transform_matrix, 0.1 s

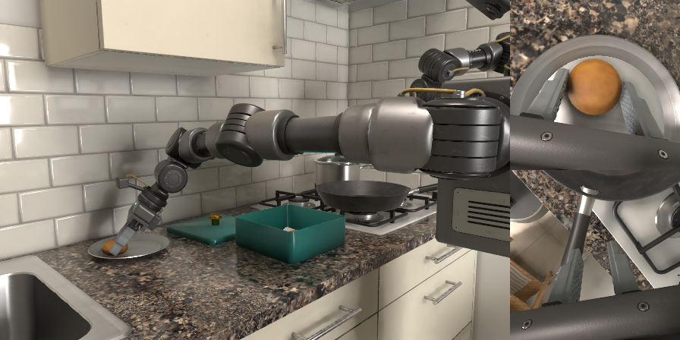R 410 -336 176, 0 0 -100, 92 -39 0, 28. L 754 478 24, 28 58 -77, 90 -44 0, 57. Camera -179 844 324, 75 -65 -13, -66 -75 -2
right matrix: 0.386 0.922 -0.002 0.410 0.922 -0.386 -0.003 -0.336 -0.004 -0.001 -1.000 0.176; gripper: 0.028
left matrix: 0.343 0.896 0.283 0.754 0.685 -0.445 0.578 0.478 0.643 -0.004 -0.766 0.024; gripper: 0.057

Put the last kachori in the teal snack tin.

right matrix: 0.388 0.922 -0.002 0.410 0.922 -0.388 -0.003 -0.335 -0.004 -0.001 -1.000 0.176
left matrix: 0.342 0.896 0.283 0.753 0.686 -0.444 0.577 0.477 0.643 -0.003 -0.766 0.036; gripper: 0.054
